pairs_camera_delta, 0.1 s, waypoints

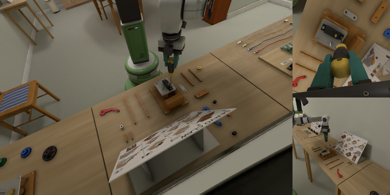R 113 -154 588, 15 56 81, 90 26 -35, 31. Base. Camera 648, -15 -57 -81

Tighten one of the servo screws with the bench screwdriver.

position x=-2 y=+0 z=+1 rotation rx=-4.7 ry=-17.3 rz=-24.7 grip=-9 | base forward=+0 left=+0 turn_left=+0.0
